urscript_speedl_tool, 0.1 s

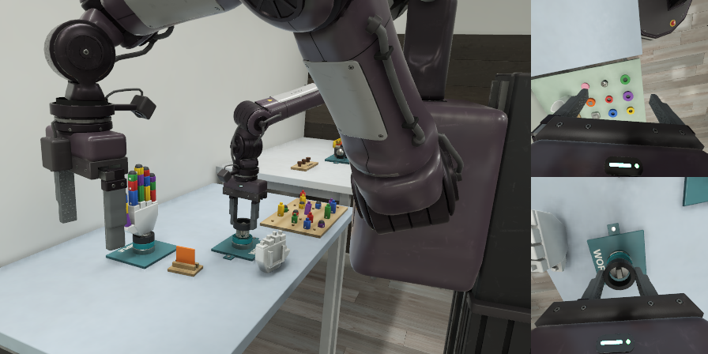R -40 391 1061, 0 100 0, -87 0 50, 52. L -212 196 497, 0 100 0, 76 0 -65, 110. Base. Camera 466, 1 24 97, 100 -5 0

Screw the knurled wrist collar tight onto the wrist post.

speedl(in_tool([0.002, -0.002, 0.025, 0.00, 0.00, 0.00]), a=5) # right
rq_move(155) # right
speedl(in_tool([0.000, 0.000, 0.000, 0.00, 0.00, 0.00]), a=5) # left
rq_move(0) # left
set_base([0.000, 0.000, 0.00])
